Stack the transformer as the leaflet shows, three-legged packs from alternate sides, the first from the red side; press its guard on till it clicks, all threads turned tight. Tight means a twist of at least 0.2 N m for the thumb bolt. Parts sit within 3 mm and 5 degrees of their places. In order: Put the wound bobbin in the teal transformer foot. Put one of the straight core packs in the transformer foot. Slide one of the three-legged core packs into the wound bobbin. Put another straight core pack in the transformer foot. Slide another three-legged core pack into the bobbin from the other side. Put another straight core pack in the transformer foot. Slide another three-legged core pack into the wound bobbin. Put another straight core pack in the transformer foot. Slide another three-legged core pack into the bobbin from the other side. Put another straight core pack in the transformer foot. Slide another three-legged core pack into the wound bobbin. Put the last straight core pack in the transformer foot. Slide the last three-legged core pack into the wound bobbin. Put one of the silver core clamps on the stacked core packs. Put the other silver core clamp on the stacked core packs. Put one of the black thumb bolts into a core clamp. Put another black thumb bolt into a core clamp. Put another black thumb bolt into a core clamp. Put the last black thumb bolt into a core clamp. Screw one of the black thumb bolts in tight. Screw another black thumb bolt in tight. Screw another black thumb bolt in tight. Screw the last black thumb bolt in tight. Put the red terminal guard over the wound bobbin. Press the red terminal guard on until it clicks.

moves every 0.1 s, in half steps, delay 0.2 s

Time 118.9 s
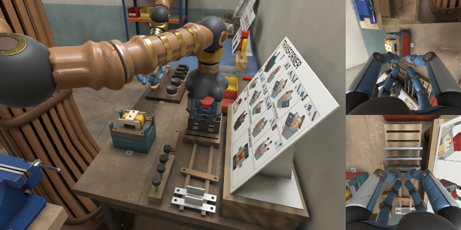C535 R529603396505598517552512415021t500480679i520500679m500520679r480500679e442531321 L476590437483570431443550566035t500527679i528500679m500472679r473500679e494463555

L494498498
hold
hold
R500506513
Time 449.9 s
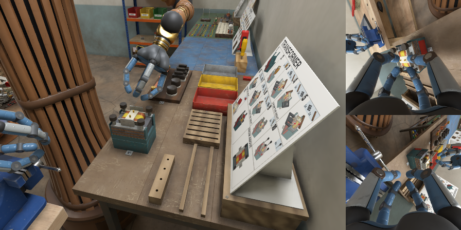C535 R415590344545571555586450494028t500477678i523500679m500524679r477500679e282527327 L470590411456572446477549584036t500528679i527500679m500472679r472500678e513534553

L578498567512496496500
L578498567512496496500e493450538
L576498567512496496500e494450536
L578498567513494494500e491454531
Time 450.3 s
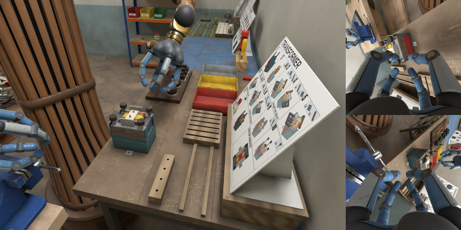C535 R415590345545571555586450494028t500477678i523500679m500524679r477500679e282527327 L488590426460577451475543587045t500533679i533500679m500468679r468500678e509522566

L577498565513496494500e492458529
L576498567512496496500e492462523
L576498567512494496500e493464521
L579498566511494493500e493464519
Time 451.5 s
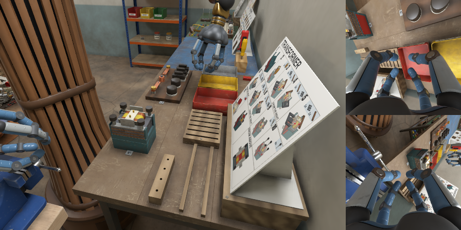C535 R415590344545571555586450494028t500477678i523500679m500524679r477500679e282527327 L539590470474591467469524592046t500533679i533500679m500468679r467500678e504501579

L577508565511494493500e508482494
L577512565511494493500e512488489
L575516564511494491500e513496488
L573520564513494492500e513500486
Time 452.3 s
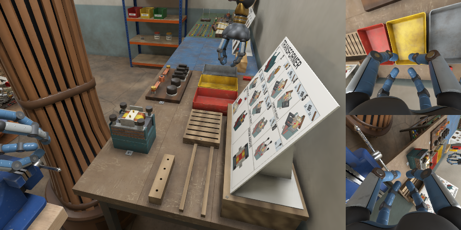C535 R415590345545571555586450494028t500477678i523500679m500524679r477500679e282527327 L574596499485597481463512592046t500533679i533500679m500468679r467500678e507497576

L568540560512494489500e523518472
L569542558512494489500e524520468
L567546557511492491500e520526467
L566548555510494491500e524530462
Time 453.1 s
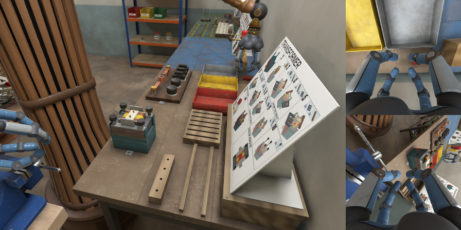C535 R415590345545571555586450494028t500477678i523500679m500524679r477500679e282527327 L607616528497600496454502589046t500533679i533500679m500468679r467500678e518508561

L511508510
L502500501
hold
L496498499
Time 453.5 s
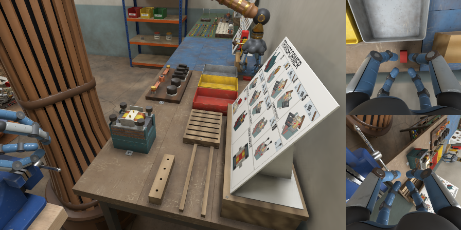C535 R415590345545571555586450494028t500477678i523500679m500524679r477500679e282527327 L613620533500600500453500588046t500533679i533500679m500468679r467500678e520510557

hold
hold
hold
hold
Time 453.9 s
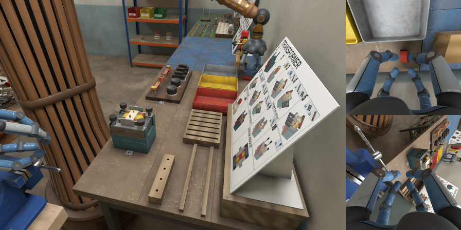C535 R415590345545571555586450494028t500477678i523500679m500524679r477500679e282527327 L613620533500600500453500588046t500533679i533500679m500468679r467500678e519510557

hold
L496494499
hold
L496496499
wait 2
L497514501
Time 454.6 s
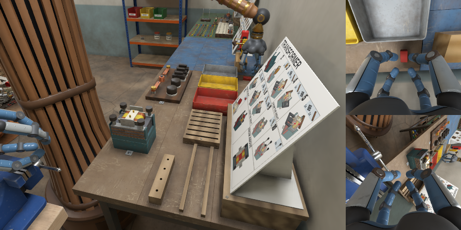C535 R415590345545571555586450494028t500477678i523500679m500524679r477500679e282527327 L613620533500600500453500588046t500533679i533500679m500468679r467500678e519510558

L495530502
L496538501
L497536501500498500500
L497530501
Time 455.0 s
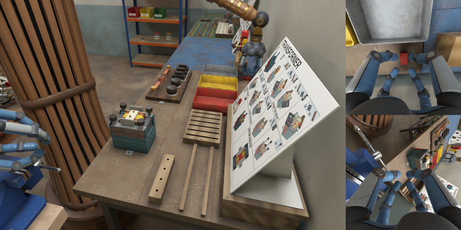C535 R415590345545571555586450494028t500477678i523500679m500524679r477500679e282527327 L613625533500600500453500588046t500533679i533500679m500468679r467500678e519512557

L496522501
L496510501
hold
hold
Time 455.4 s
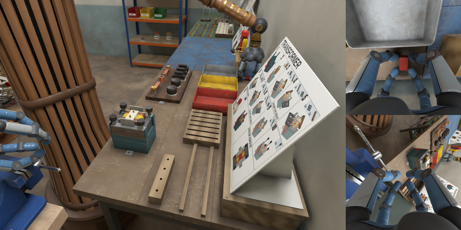C535 R415590345545571555586450494028t500477678i523500679m500524679r477500679e282527327 L613631533500600500453500588046t500533679i533500679m500468679r467500678e520518553

hold
Lt500495500i496500500m500505500r504500500
L499494497
L499480497t500495500i496500500r504500500e502484501
L493464495t500499499i498500499m500502499r502500499e500472513
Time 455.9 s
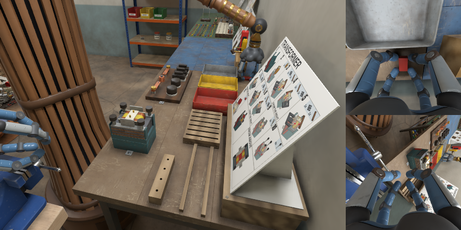C535 R415590345545571555586450494028t500477678i523500679m500524679r477500679e282527327 L613631533500600500453500588042t500531679i532500679m500469679r469500679e520518554

L480446485500496500500t500496498i494501497m500507497r506500497e492460529
L464432469500490500500t500493496i489501495m500511494r510500495e489452538
L453424458500486500500t500492496i489501495m500512494r511499495e486444542
L449422453500484500500m499510495e485444537
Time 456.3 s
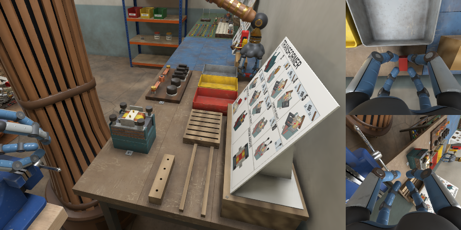C535 R415590345545571555586450494028t500477678i523500679m500524679r477500679e282527327 L610623530500600500450500587039t500529679i530499678m500471679r470501678e519512558

L448420450497484501500r509498496e490446528
L448420450497486501500m498509496
L448420450499486502500
L446420449499484504500
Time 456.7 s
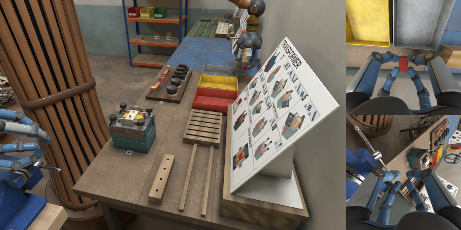C535 R415590345545571555586450494028t500477678i523500679m500524679r477500679e282527327 L600606520501600501441500580036t500528678i529499678m501472678r472501677e515499567

L446422449497484503500e494448511
L446424447497484501500i490503495r508497496e496448505
L445424445499484502500e497452501
L441430444499484502500e499456497
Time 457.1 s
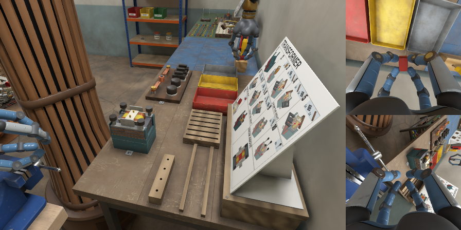C535 R415590345545571555586450494028t500477678i523500679m500524679r477500679e282527327 L588589509501600500431501573036t500528678i529499678m501472678r472501677e512487572

L438436440499484502500e499458496
L436442435499484504500e503462491
L432448434499482502500e507464486
L431454431499482502500i491504496m497509496e511470481
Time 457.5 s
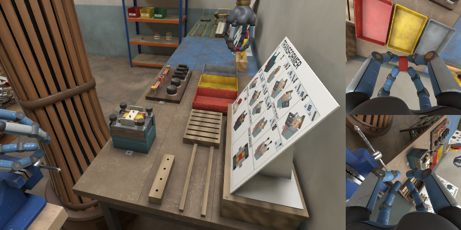C535 R415590345545571555586450494028t500477678i523500679m500524679r477500679e282527327 L574573494501600500422500562036t500528678i529499678m501472678r472501677e511474572

L429462431497484501500e515476476
L428468428497484501500e515476476
L426476428499484502500e523482466
L424484427499484502500e526488462
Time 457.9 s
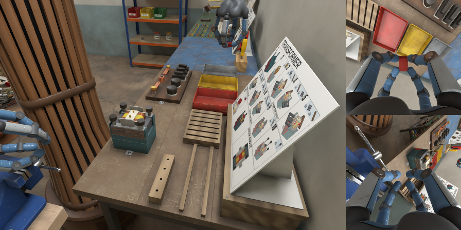C535 R415590344545571555586450494028t500477678i523500679m500524679r477500679e282527327 L561566481501600500415501553036t500528678i529499678m501472678r472501677e512468570

L424488427499484502500e527488459
L424494427499484502500r509496496e532494452
L424500427497484501500e534500446
L426502428497486501500e535502442
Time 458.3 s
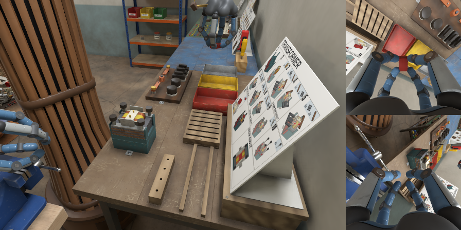C535 R415590344545571555586450494028t500477678i523500679m500524679r477500679e282527327 L542563462501600501408500540036t500528678i529499678m501472678r472501677e518464559

L425506429499486502500e538506435
L423508429499484502500e538508426
L426512428497484501500e536512420
L425514429497486501500e535514419
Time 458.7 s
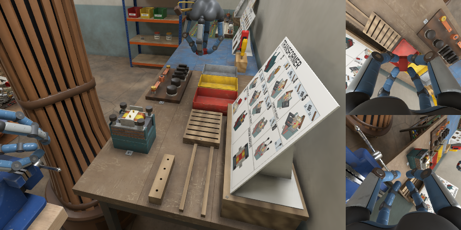C535 R415590344545571555586450494028t500477678i523500679m500524679r477500679e282527327 L526564446500600501404500528037t500528678i529499678m501472678r472501677e526464545

L425516429499486502500e535516413
L427520430500484500500i491505496m496509496
L429524431498484499500
L426524432497484501500e523530404
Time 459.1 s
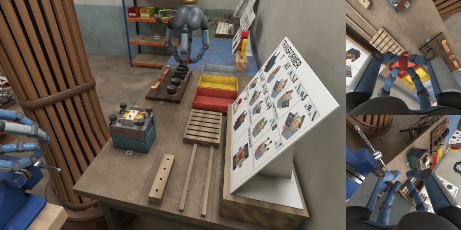C535 R415590344545571555586450494028t500477678i523500679m500524679r477500679e282527327 L512568431500600501402500518037t500528678i529499678m501472678r472501677e532465531

L428526433497486501500e517528398
L430530433500486500500e513532395
L429532435500484500500e507540394
L429534435498484499500e501542394
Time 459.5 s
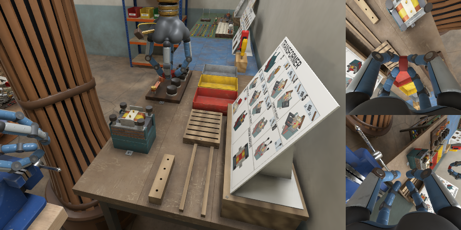C535 R415590344545571555586450494028t500477678i523500679m500524679r477500679e282527327 L496574415500600500400500506037t500528678i529500678m501472678r472501677e537471508

L431534436498486499500e494540396
L436532440497486501500e489536405
L450524455497490501500
L469512472498494499500
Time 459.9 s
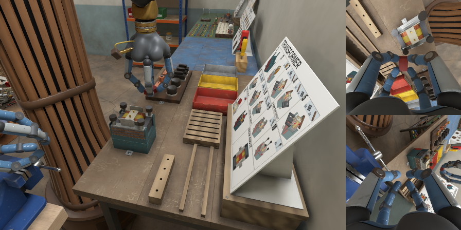C535 R415590344545571555586450494028t500477678i523500679m500524679r477500679e282528327 L479583398500600501400500493037t500528678i529500678m501472678r472501677e537482479

L486506491i491505496m495509496r508495497
L497500501
L501498504497500501500
hold
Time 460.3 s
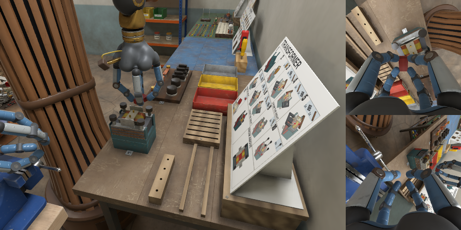C535 R415590344545570555586450494028t500477678i523500679m500524679r477500679e282527327 L475585394501600501401501490037t500528678i529500678m500472678r471501678e536484473

hold
hold
hold
L502500505
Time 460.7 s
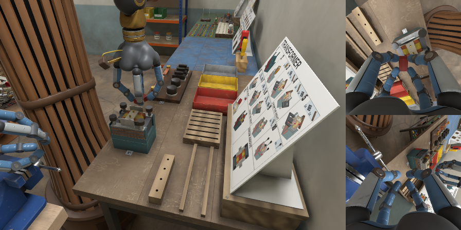C535 R415590344545571555586450494028t500477678i523500679m500524679r477500679e282527327 L475585394500600500401500490037t500528678i529500678m500472678r471500678e536484473

hold
hold
hold
hold
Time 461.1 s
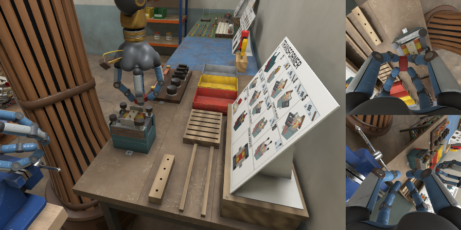C535 R415590344545570555586450494028t500477678i523500679m500524679r477500679e282527327 L475585395500600500401500490037t500528678i529500678m500472678r471500678e536484474

B500499504
B501495515
B502489530
Li491506496r510495495 B503484544
B504480555
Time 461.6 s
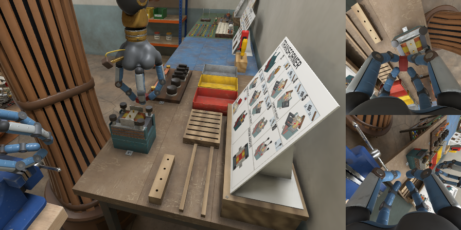C535 R418590345543571556587450496028t500477678i523500679m500524679r477500679e284527325 L477585397500600500401500487037t500528678i529500678m500472678r471500678e535484476

B504477563
B505475568
B505476569
B505478565
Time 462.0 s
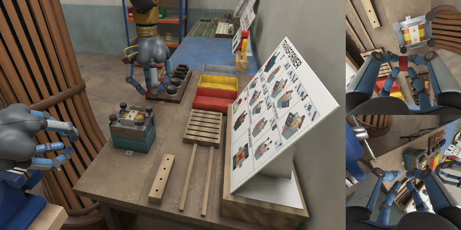C535 R437590347531570564585450514028t500477678i523500679m500524679r477500679e312527299 L484585410500600500406500467037t500528678i529500678m500472678r471500677e524484502

B504480557
B503484546
B502489532
B501494517
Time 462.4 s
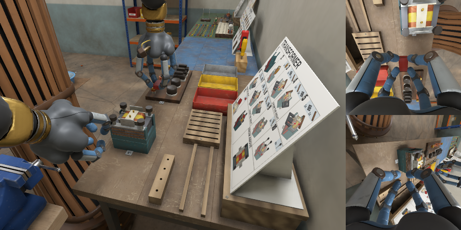C535 R452590353520571568582450528028t500477678i523500679m500524679r477500679e333527286 L488585422500600500412500452037t500528678i529500678m500472678r471500677e514484517

hold
hold
hold
hold
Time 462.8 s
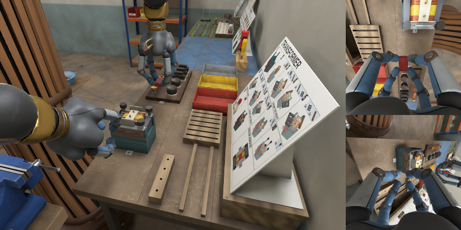C535 R455590354517571569581450531028t500477678i523500679m500524679r477500679e342527282 L488585426500600500415500448037t500528678i529500678m500472678r471500677e509484524

L499500502
hold
hold
hold
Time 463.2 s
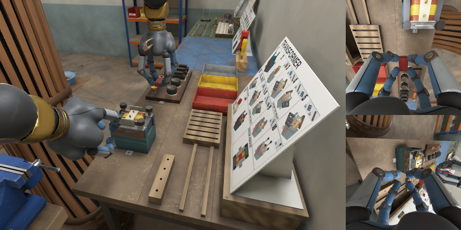C535 R455590354517571569581450531028t500477678i523500679m500524679r477500679e342527282 L488585426500600500415500448037t500528678i529500678m500472678r471500677e509484524

L496500501
L486502487
L471506467
L457510447e511518432
L445512432e510522410
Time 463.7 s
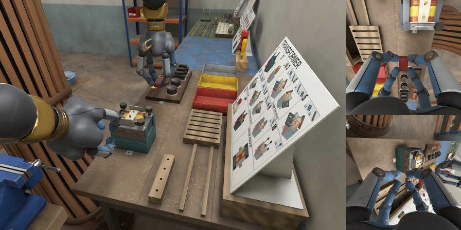C535 R455590355517571569581450531028t500477678i523500679m500524679r477500679e342527282 L486585423500600500415500448037t500528678i529500678m500472678r471500677e510486519

L441512426500502500500e506524403
L441512426e502522403
L443512432e497524410
L450514438e494524420
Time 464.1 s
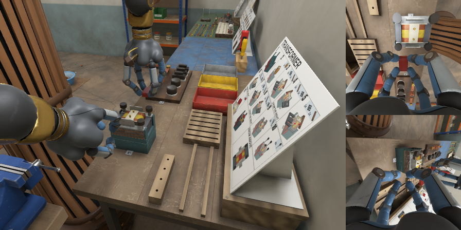C535 R455590354517571569581450531028t500477678i523500679m500524679r477500679e342527282 L475588408500600501414500449037t500528678i529500678m500472678r471500677e512491498

L466516458
L481518483
L492512497
Lt500492496m495508496r509495496
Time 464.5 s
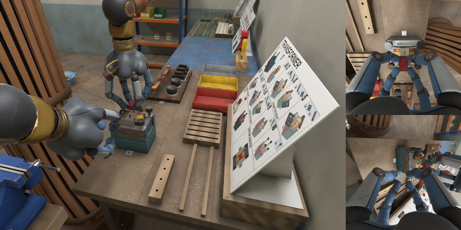C535 R455590354517570569581450531028t500477678i523500679m500524679r477500679e343527282 L466592395500600501414500449037t500529678i529500678m500472678r471500677e511495485

hold
hold
hold
L499508504
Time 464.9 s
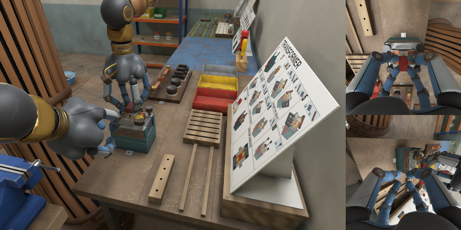C535 R455590355517571569581450531028t500477678i523500679m500524679r477500679e342527282 L466593395500600500414500449037t500528678i529500678m500472678r471500677e511496485

L499516504
L499518504
L499514504
L499512502
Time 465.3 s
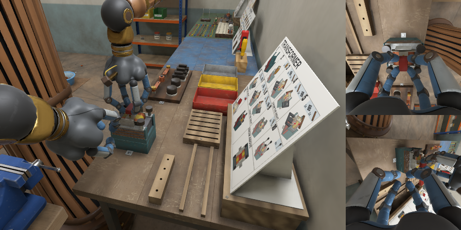C535 R455590354517570569581450531028t500477678i523500679m500524679r477500679e342527282 L465596395500600500414500449037t500528678i529500678m500471678r471500677e510498485

L499512502
hold
hold
hold
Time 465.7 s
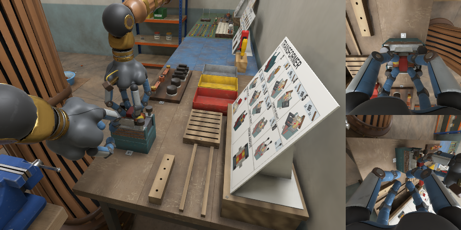C535 R455590354517571569581450531028t500477678i523500679m500524679r477500679e342527282 L465599395500600500414500449037t500528678i529500678m500471678r471500677e510499485

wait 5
L501500504
hold
hold
L499498504503500499500t500494497i493504497m496507497r507496497
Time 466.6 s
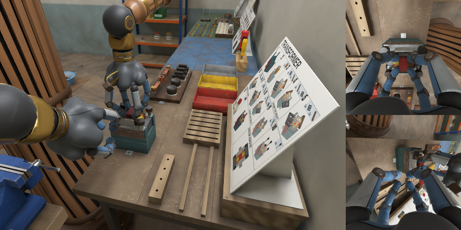C535 R455590354517570569581450531028t500477678i523500679m500524679r477500679e342527282 L466599395500600500414500449037t500528678i529500678m500472678r471500677e510500485

Lt500498499i498501499m499502499r502499499e500492489
L499500502500500500500t500501500i501500500m500499500r499500500
Lt500501500i501500500m500499500r499500500
Lt500502500i502501500m500498500r498499500
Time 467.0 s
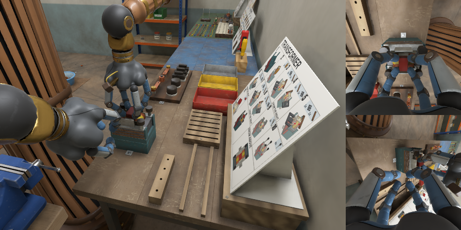C535 R455590354517570569581450531028t500477678i523500679m500524679r477500679e342527282 L465599395500600501414501449038t500529678i530500678m501471678r471501678e510499484

Lt500502500i502501500m499497500r498499500
Lt500505500i505501500m499494500r495499500
Lt500506500i506500500r493499500
L499498504i504500501m500496501r495499501
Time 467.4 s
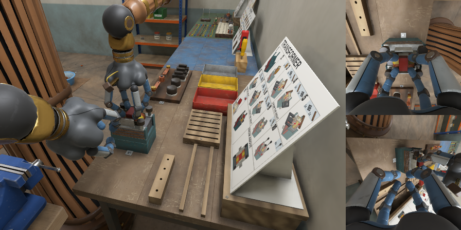C535 R455590354517571569581450531028t500477678i523500679m500524679r477500679e342527282 L466599395500600501414500449045t500532678i532500678m500468678r468501678e510499484

Lt500502501
Li501500501
Lm500499500
L499496502
L499488502
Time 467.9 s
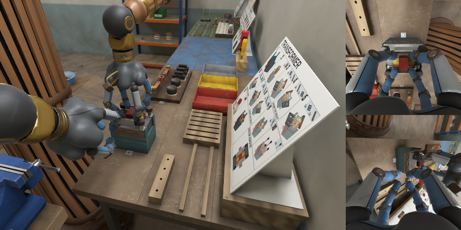C535 R455590354517570569581450531028t500477678i523500679m500524679r477500679e342527282 L466599396500600501414500449054t500537679i537500679m500464679r463500679e510499484

L499480504
L499478504
L499480504498500499500
L497488503
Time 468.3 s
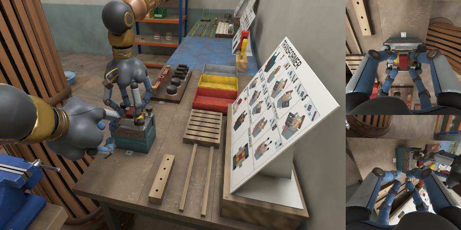C535 R455590354517570569581450531028t500477678i523500679m500524679r477500679e342527282 L466595396500600501414501449054t500537679i537500679m500463679r463500679e511497485

hold
hold
hold
hold
Lt500494500i495500500m500504500r505500500
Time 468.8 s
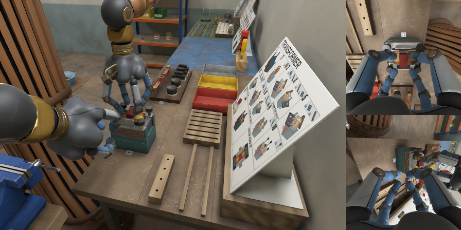C535 R455590354517570569581450531028t500477678i523500679m500524679r477500679e342527282 L466594396500600500414500449054t500537679i537500679m500463679r463500679e511496486

hold
Lt500494500i495500500m500504500r505500500
Lt500494500i494500500m500505500r505500500
Lt500495500i495500500r505500500
Lt500494500i494500500m500505500r505500500
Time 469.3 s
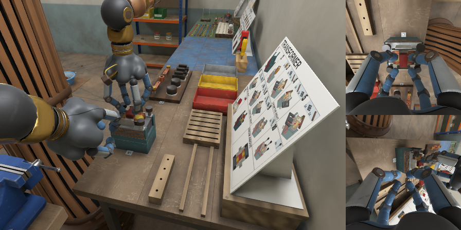C535 R455590354517570569581450531028t500477678i523500679m500524679r477500679e342527282 L466594396500600500414500449045t500531679i533500679m500467679r467500679e511496486

Lt500494500i494500500m500505500r505500500
Lt500494500i494500500m500505500r505500500
Lt500494500i494500500m500505500r505500500
Lt500494500i494500500m500505500r505500500
